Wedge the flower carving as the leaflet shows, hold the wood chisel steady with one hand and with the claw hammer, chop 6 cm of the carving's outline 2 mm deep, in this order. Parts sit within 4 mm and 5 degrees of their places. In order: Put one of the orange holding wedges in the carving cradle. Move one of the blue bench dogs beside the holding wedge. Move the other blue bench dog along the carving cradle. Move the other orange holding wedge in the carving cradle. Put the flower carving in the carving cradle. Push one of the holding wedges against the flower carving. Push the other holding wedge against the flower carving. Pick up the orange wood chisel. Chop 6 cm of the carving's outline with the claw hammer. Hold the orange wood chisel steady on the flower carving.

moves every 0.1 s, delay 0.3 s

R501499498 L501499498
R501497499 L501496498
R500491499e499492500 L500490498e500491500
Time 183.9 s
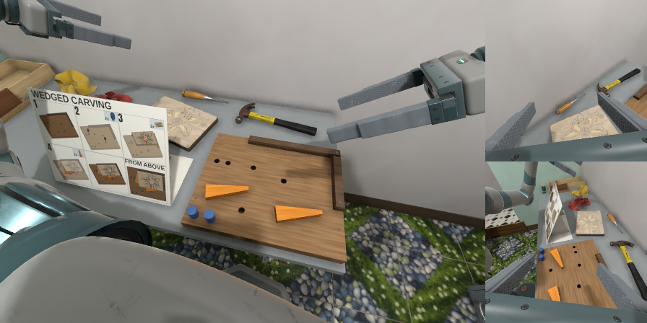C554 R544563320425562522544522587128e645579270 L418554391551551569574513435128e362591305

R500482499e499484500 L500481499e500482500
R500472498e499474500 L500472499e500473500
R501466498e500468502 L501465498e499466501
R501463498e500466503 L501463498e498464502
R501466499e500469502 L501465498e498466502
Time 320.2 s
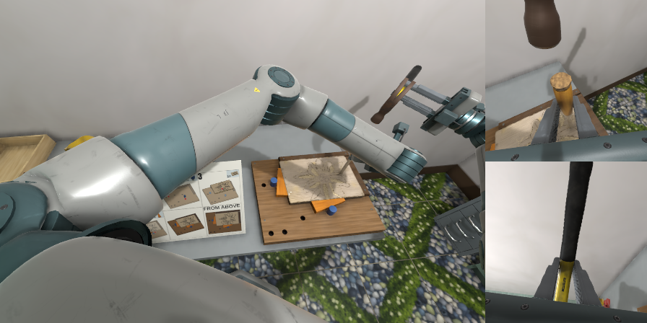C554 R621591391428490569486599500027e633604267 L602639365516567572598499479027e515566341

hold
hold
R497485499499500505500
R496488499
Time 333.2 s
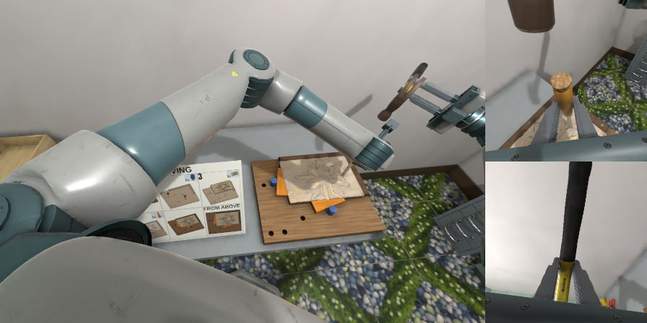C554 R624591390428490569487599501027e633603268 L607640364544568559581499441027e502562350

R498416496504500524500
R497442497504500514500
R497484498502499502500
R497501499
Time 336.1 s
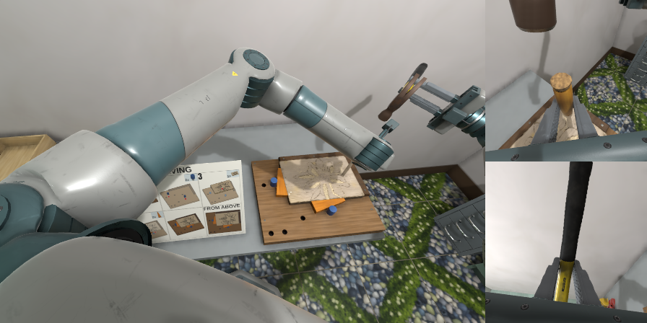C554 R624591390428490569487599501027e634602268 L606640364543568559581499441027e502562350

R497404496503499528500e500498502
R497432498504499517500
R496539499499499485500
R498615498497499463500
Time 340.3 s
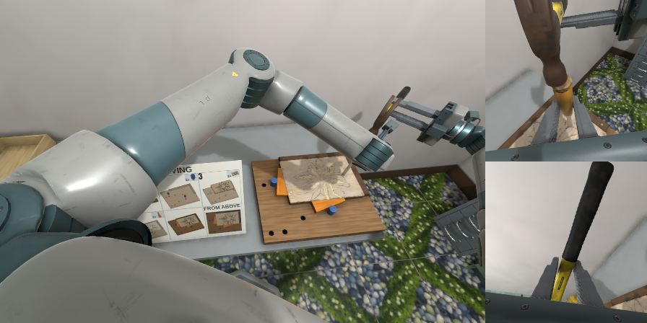C554 R624605390428500569499600498027e632604268 L606640364543569559581499441027e502562350

R500597498496500469500
R501496497500500502500
R499416495502499526500e500498503 L499500502501499500500
R497407497504499527500
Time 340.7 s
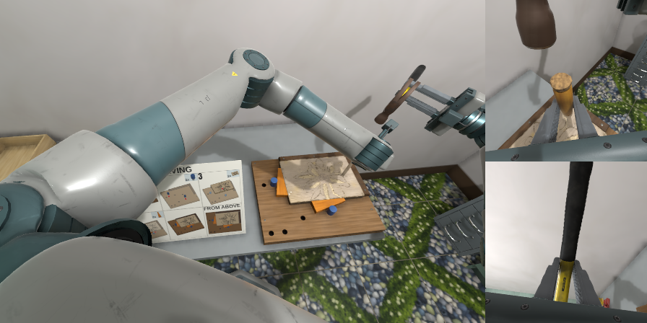C554 R624604391428500569500600500027e633603268 L607640364544569558581499441027e502562350

R497482498502499503500
R497593499497499470500
R499597498497500470500
R500496498500500502500
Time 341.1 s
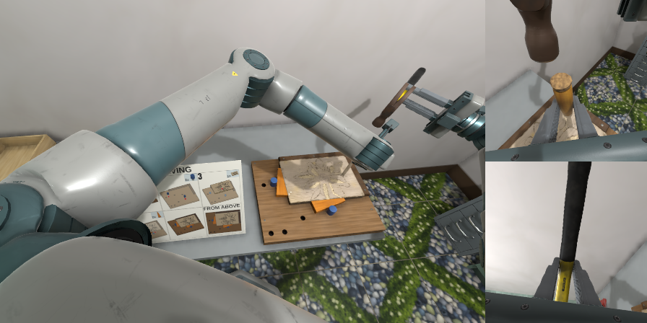C554 R624589390428488569484599501027e633603268 L606640364543568559581499441027e502562350

R499424495502499522500 L499500501
R497425496504499519500
R497464497502499508500
R496496498
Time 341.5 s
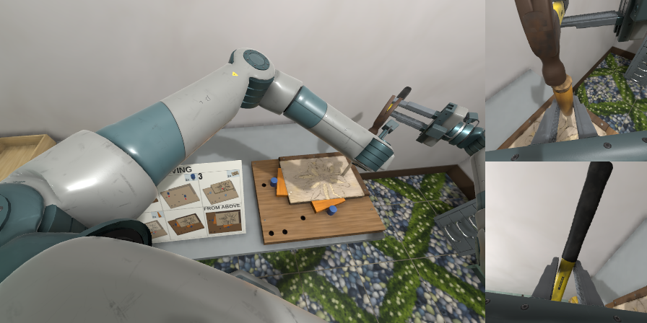C554 R624600390428496569493600499027e632604268 L606640364543569559581499442027e502562350

hold
R498498500500500500500
hold
hold
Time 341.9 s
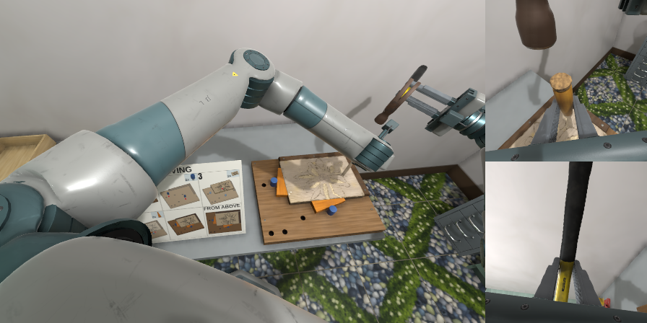C554 R624592390428490568487599501027e633603268 L606640364543568559581499442026e502562350

L498498499
R499497498 L498496499
R500497497 L499494498500504501500
R501497495 L501491498500508501500
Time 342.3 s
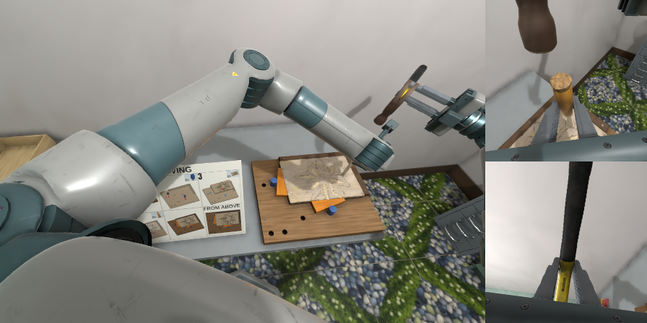C554 R624592390428490568488599502027e633603268 L606640364543568559581499442026e502562350

R502497494 L503491496500514500500
R503497493 L503493495499518500500e484490510
R504497493 L503495494499521500500e482488511
R504497493 L504495494499522500500e483488510
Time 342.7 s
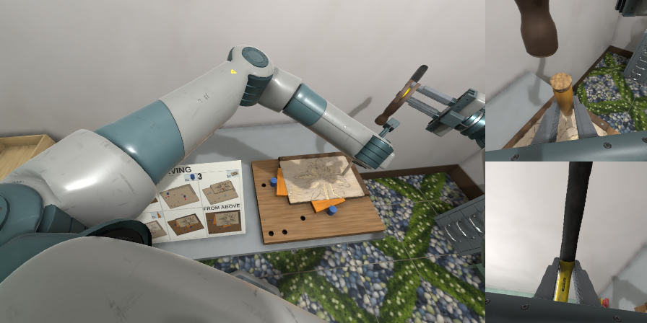C554 R625592389428490568488599502027e633603267 L607638363547569555575500434026e500560351

R504497494 L504495494499522501500
R503497495 L503496493499520501500
R501497496 L502496495500516500500
L500497496500511500500
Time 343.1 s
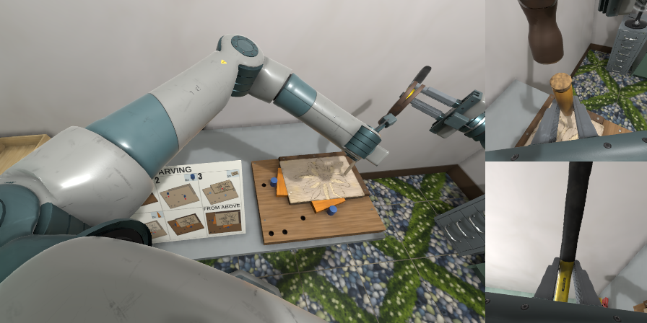C554 R627592387428490569488599501027e634603265 L609637362557570543560500420026e495556354

L500497497500507500500
L499498498
hold
hold
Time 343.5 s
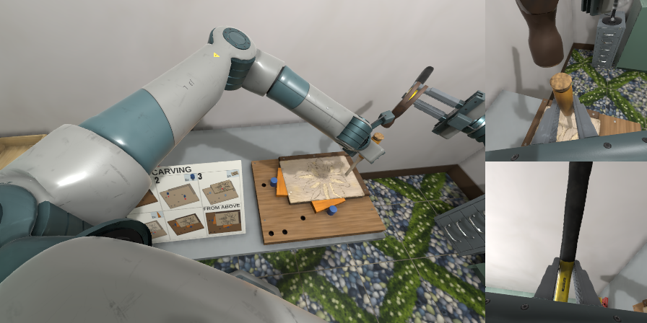C554 R628592386428490569488599502027e635603265 L610636361563570534547500412026e491554355

hold
R498493499499500503500 L498503499500499500500
R498488499499500504500 L498508499500498500500
R498484499500500505500 L498511499
R497483499500500505500 L498510499
R497483498500500505500
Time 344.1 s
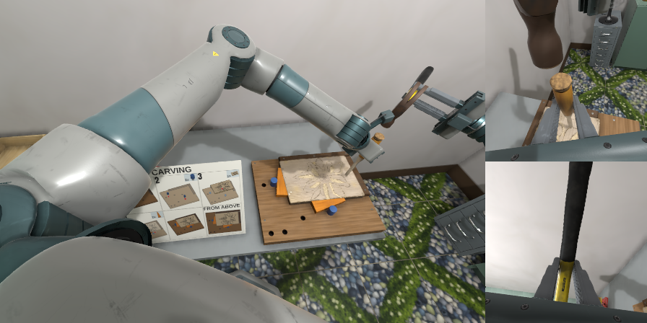C554 R628592386428490569487599501027e635603265 L610637361563571533547500412026e492554355

R497497499499500501500
R498566499497500480500
R499621499495500463500
R500557498497500484500
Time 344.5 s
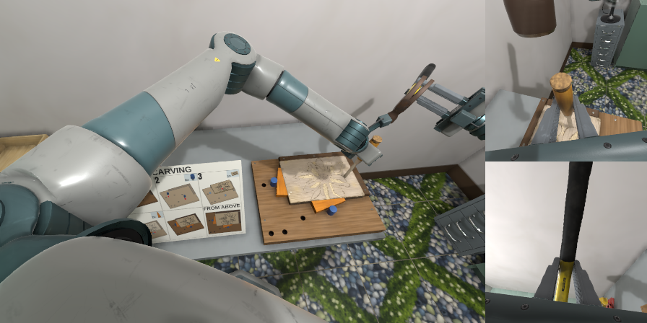C554 R627587386428486568483599502027e635603265 L610640361562570534548500412026e492557355

R500445497501500519500e498499504
R498405497506500526500e499498503
R498432498505500515500e498497505
R497539499499499484500
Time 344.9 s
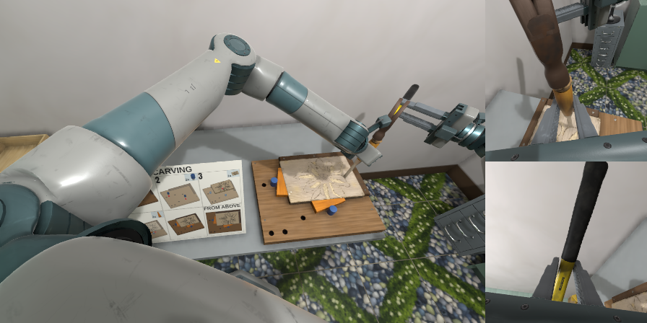C554 R628609387428503569502600497030e634603266 L610640361562570535548500412027e492557355

R498614499496500463500
R499556499498500483500
R500445497501500519500
R498404496505499528500
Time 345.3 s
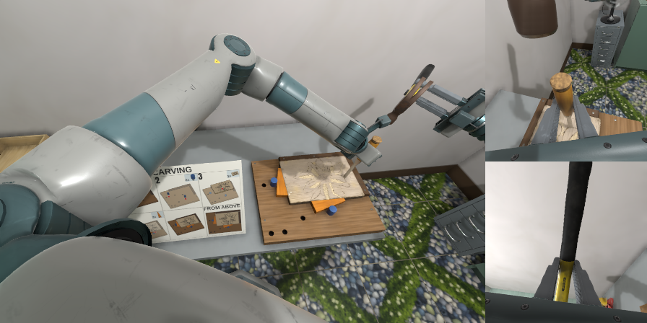C554 R628597387428495569494600501027e634603266 L610640361563570534548500412027e492557356

R498432497505499517500
R497539498499499485500
R498614498496500463500
R499555498498500483500
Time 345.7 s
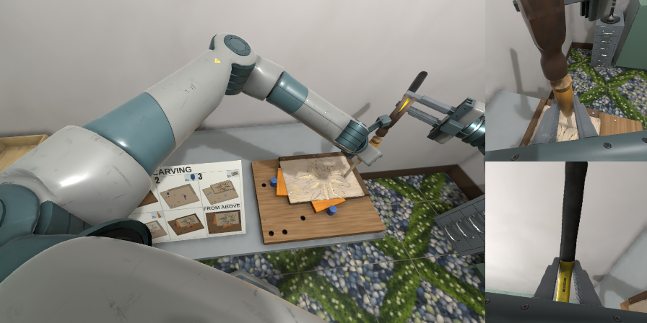C554 R628591387428489569486599501027e634603266 L610640361562570534548500412027e492557355

R500445498501500519500
R498404497504499528500e500497503
R498433498504499517500 L498502500
R497538498499499485500
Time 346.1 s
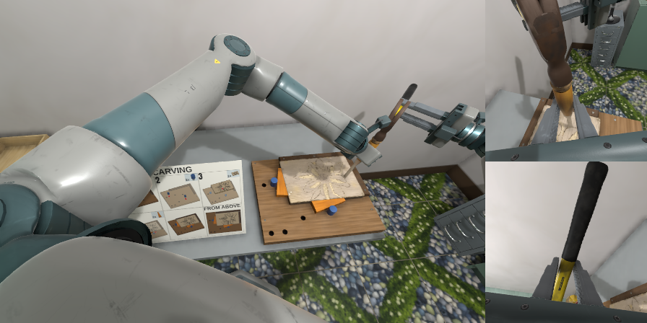C554 R628609387428504569503600498030e634603266 L610640361563570534548500412027e492557355

R497615498496500463500
R499555498498500483500
R500445497500500519500
R498403496505499529500
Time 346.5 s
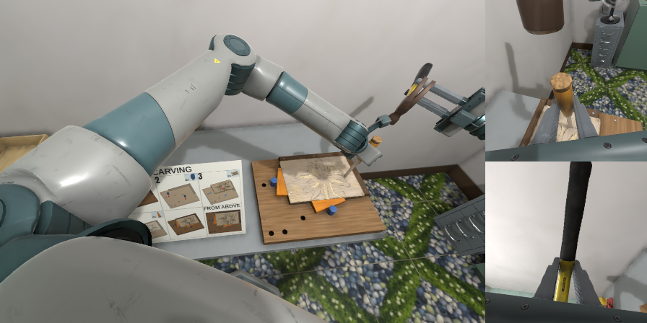C554 R628596387427495569495600501027e634603266 L610640361563570534548500412027e492557356

R498432498505499518500
R497539498499499486500
R498615499496500464500
R499555498498500483500e495501506
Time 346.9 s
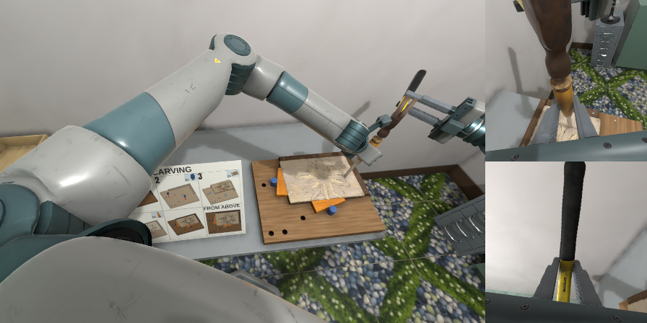C554 R628591387428490569487599501027e635602265 L610640361563570534548500412027e492557355

R500447497501500518500
R498415497505500524500
R497442498504500514500 L497502500500500500500
R498483498501499503500
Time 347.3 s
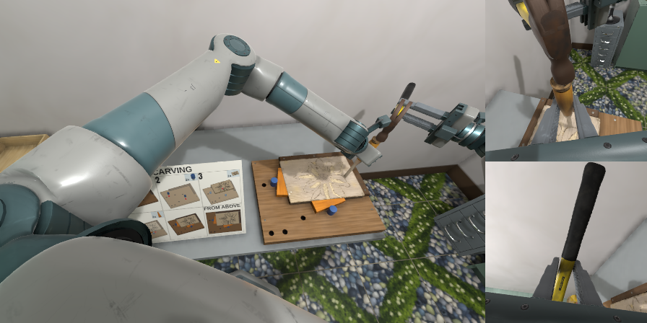C554 R628605387427501569499600498027e634603266 L610640361563570534548500412027e492557355

hold
hold
R498498499
hold
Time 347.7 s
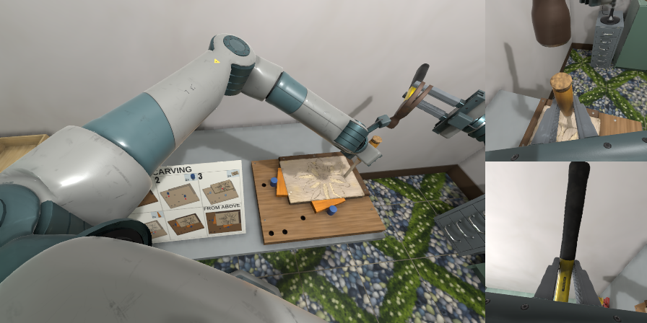C554 R628592387427490568489599502027e634603266 L610640361563570534548499412027e492557356

R498497499498501502500
R498497499
hold
hold
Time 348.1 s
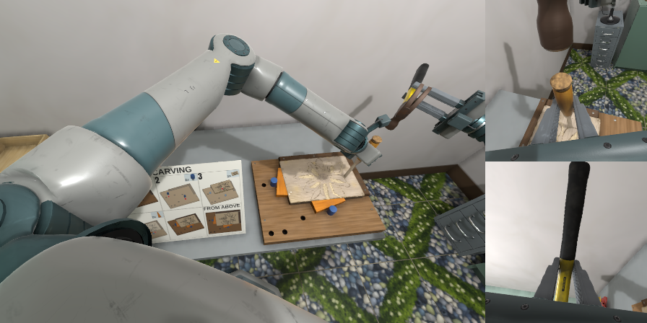C554 R628592387427490568489599502027e634603266 L610640361563570534548499412027e491557355

hold
R492485502500499506500
R488488504499499505500
R488552504497500484500
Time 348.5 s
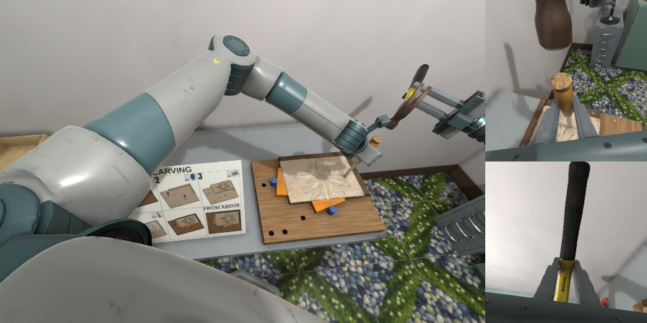C554 R628592387428491569488599501027e634603265 L610640361563570534548499412027e491557355

R494611501496500465500
R500554497498500483500
R503445495500500517500
R499404497504500526500
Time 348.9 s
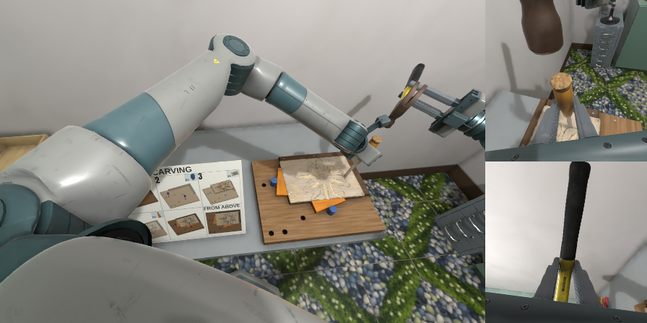C554 R625603388427500569501600500027e634604266 L610640361563570534548499412027e492558356

R497432500504500517500
R496538501500499487500 L497502499
R498614500497499465500
R501556497498499483500e495499507
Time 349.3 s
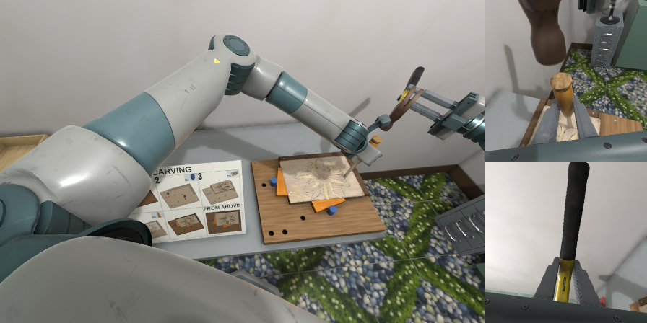C554 R626589388428489569485599500027e635603266 L610640361563570534548499412027e491557356

R503446496500500517500e500497503
R499403495504500527500e500499501
R496432499504500518500e498497504
R495539499499499487500e496497507
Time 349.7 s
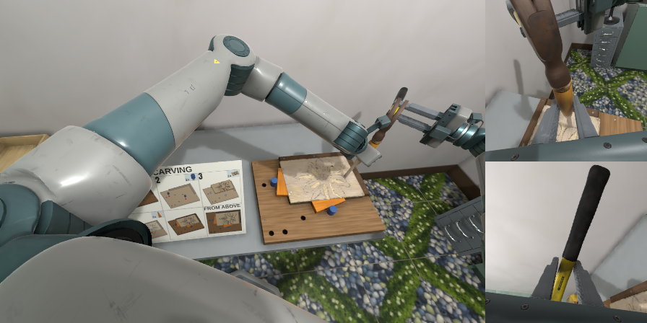C554 R626600388428497569494600499028e633603267 L610640361563570534548499412027e492557355

R498615499497500464500e494501508
R502556497498500482500e499498504
R503445495500500517500
R498404496503499527500
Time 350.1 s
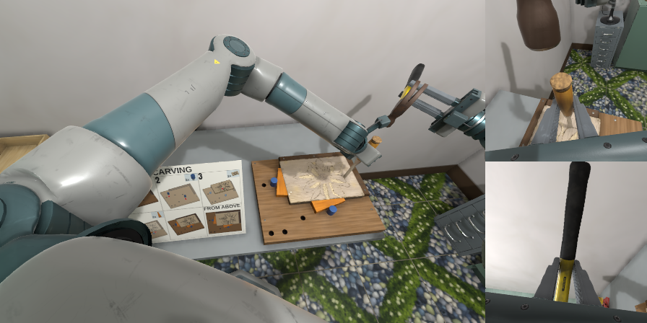C554 R626603389427500569501600501027e633604267 L610640361563570534548499412027e492558356

R496432499504499517500
R495539500499499487500
R498615499497499464500
R501556497498500483500
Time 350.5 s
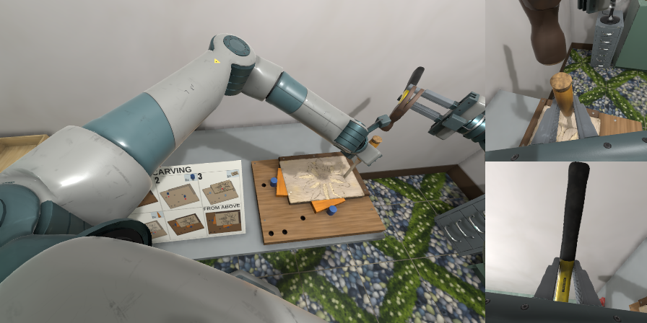C554 R626589388428489569485599500027e634603266 L610640361563570534548500412027e491557356

R503447495500500516500
R498416495504500523500
R496442498504500514500
R494484499501499504500
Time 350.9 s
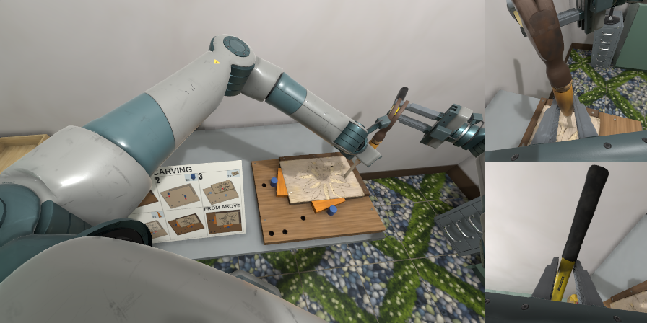C554 R626605388427501569499600497027e633603267 L610640361563570534548500412027e492557355

hold
R497499500
hold
hold
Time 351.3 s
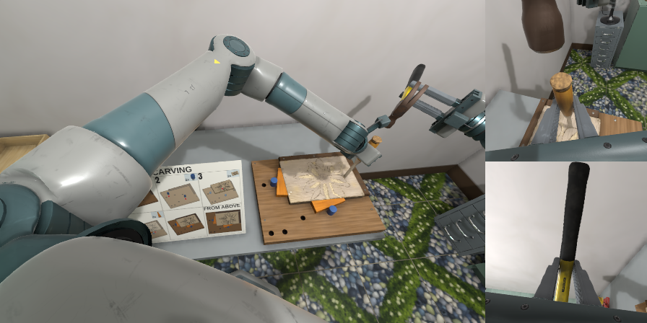C554 R626592388428490568488599501027e634603266 L610640361563570534548499412026e492558355

hold
R497485500499500505500
R496488501
R497552501498500484500
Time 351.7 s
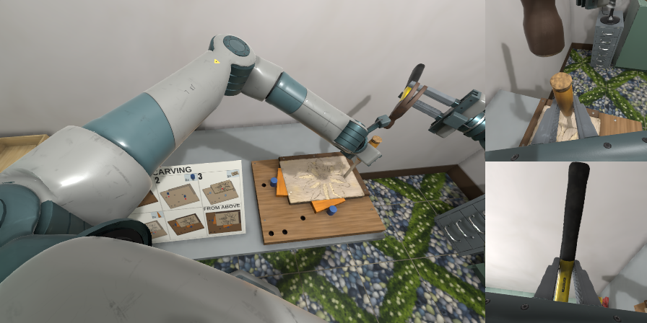C554 R625592388428490568488599501027e634603266 L610640361563570534548499412026e492558355

R500611499496500465500
R502554497498500482500e497499505
R503445495500500515500e501496502
R498405496504500525500
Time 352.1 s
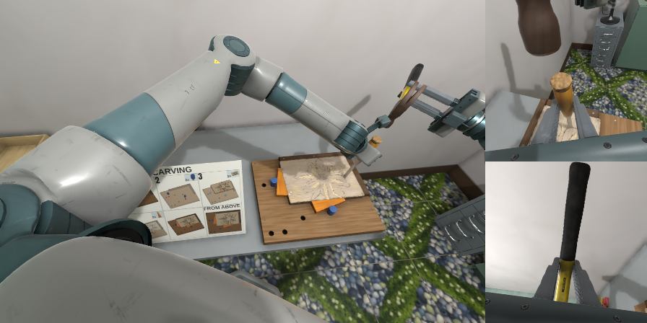C554 R626608389427503569505600500030e634603267 L610640361563570534548500412027e492558356

R496432499504500518500 L498502500
R495539500499499488500
R498614499497499465500
R502556497498499481500
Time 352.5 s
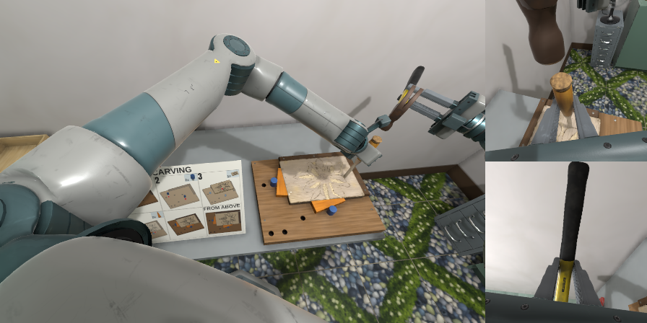C554 R626589388428489569485599500027e634603266 L610640361563570534548499412026e492558356

R503446495500500515500
R498404495504500526500
R496432498504500518500
R495538499500499488500
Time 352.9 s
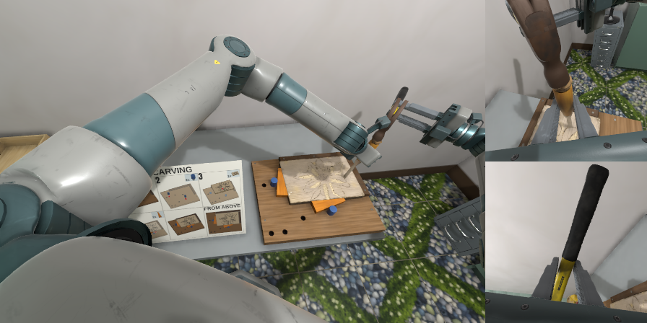C554 R626600388428498569495600498028e633603267 L610640361563570534548499412027e492558355

R498614499497499465500
R501556497498499482500e496499506
R503446496500500515500
R498405496503500525500
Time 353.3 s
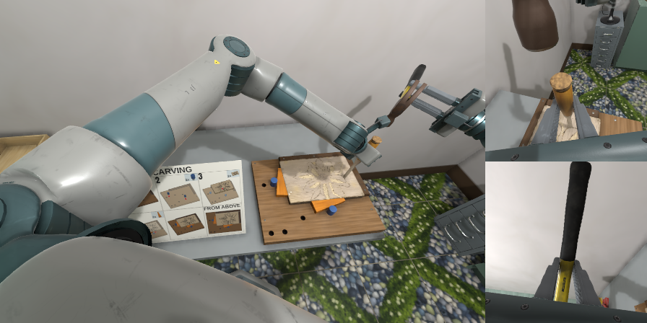C554 R626607389428503569505600500030e634603267 L610640361563570534548500412027e492558356

R496432499504500518500
R495539499500499489500
R498614498497499466500
R502556497498499482500
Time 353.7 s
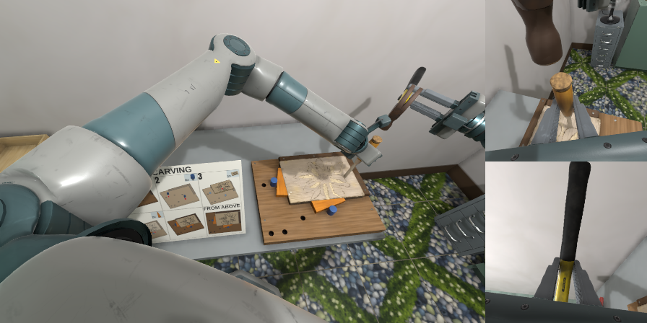C554 R626589388428490569486599500027e634603266 L610640361563570534548500412027e492557356

R503448495500500514500
R499417495503499521500
R496442498
R494483500
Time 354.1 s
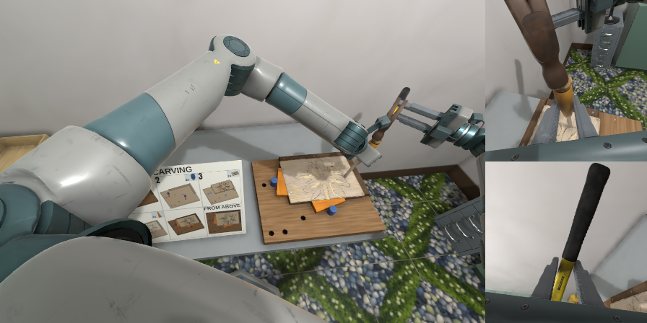C554 R627600388428498569496600498027e633603267 L610640361563570534548499412027e492557355

hold
hold
R498497499
hold
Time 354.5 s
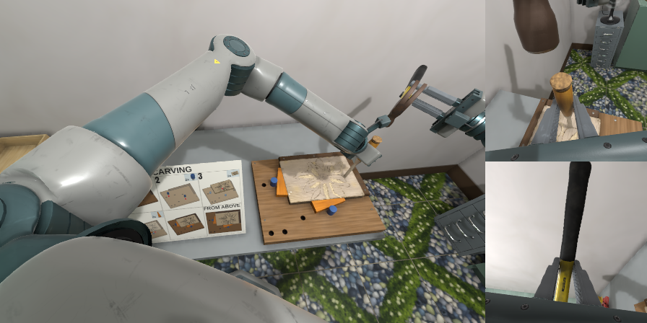C554 R626592388427490568488599501027e634603267 L610640361563570534548499412026e492558355

hold
R499485498500500505500
R499487497500500504500
R500552497498501484500
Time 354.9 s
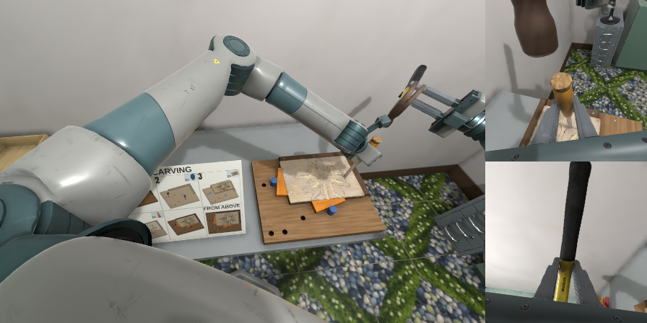C554 R626592388427490568487599501027e634603266 L610640361563570534548499412026e492558355

R502611496496500465500 L497503499
R503554495497500484500e496500505
R503444495500500519500
R498405497504500528500
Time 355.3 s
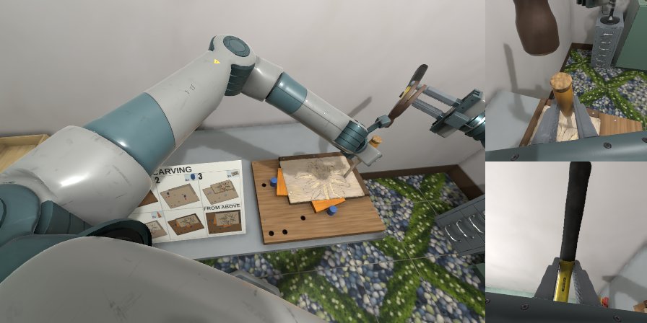C554 R626603388427500569501600501027e634603266 L610640361563570534548499412026e492558356

R496433500504500517500
R495539500499499486500
R499614499497499463500
R502556497498499483500
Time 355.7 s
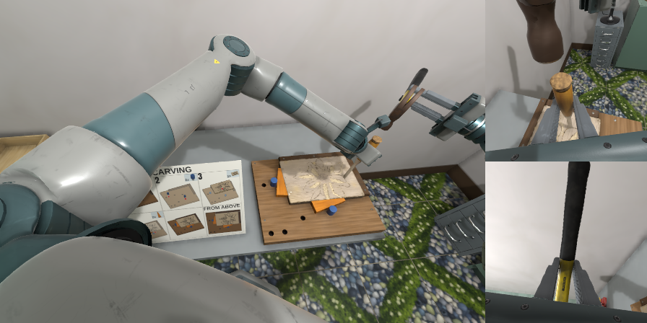C554 R627589387428488569484599500027e634604266 L610640361563570534548499412026e492558356

R503445496500500518500
R498405496503499527500
R495432499504500517500
R495539499499499486500
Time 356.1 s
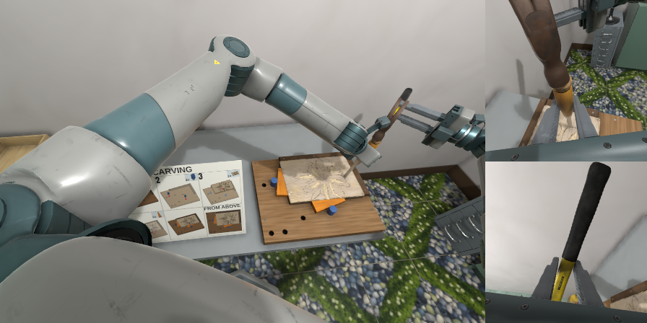C554 R627600387428496569493600498028e633603267 L610640361563570534548499412027e492558355

R498615499497499464500
R501556497498500483500e497500506
R503445496500500518500e499498503
R498405496503500527500
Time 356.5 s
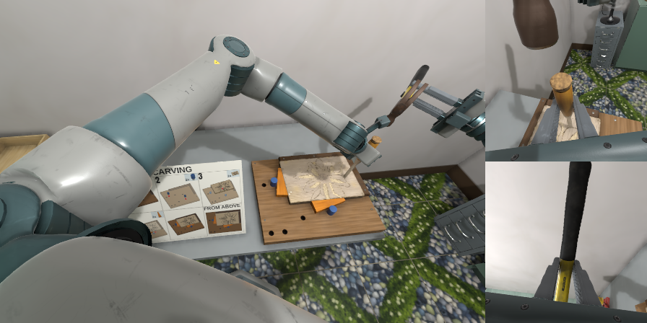C554 R627608388427503569505600500030e634603267 L610640361563570534548500412027e492558356

R496432499504500517500
R495539499500499486500
R498615498497499463500
R501556497498499483500
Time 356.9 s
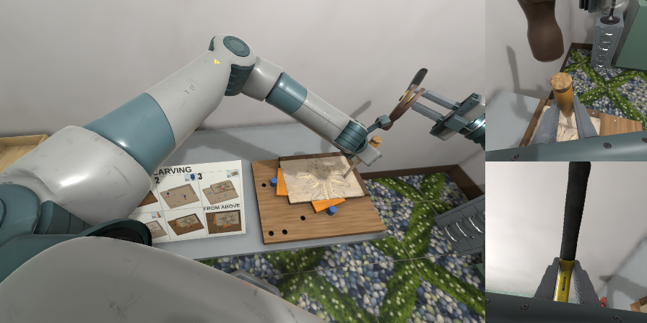C554 R627589387428488569484599500027e634604266 L610640361563570534548500412027e492558356

R503447496500500518500
R499417495503499523500
R496442498503500514500 L498502500
R495483499501499503500
